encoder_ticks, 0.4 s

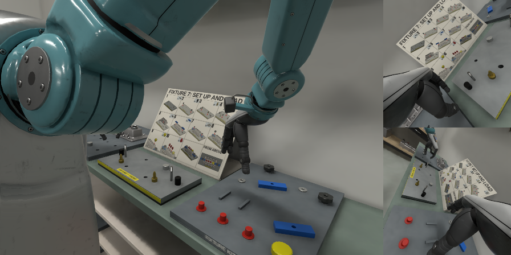R joints -5 142 -15 129 17 14 91, 400 -301 156, 0 0 -100, 73 68 0, 96, tips 15 -12 123, 21 106 124, 4 106 125. L joints 66 64 -63 122 60 -63 31, 483 233 90, 0 0 -100, -90 44 0, 20, tips 16 -22 124, 16 -71 126, 6 -44 74. Torso joints 293. Base. Camera -76 -456 355, 84 49 -25, 51 -86 4
1992,3669,1879,3517,2245,2206,3085,96,15,-12,123,21,106,124,4,106,125,2804,2777,1336,3433,2727,1331,2405,20,16,-22,124,16,-71,126,6,-44,74,293,0,0,2048

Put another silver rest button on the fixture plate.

1992,3670,1880,3517,2245,2206,3086,96,15,-12,123,21,106,124,4,106,125,2749,2928,1358,3338,2897,1473,2164,20,15,-22,124,16,-72,126,6,-44,74,293,0,0,2048
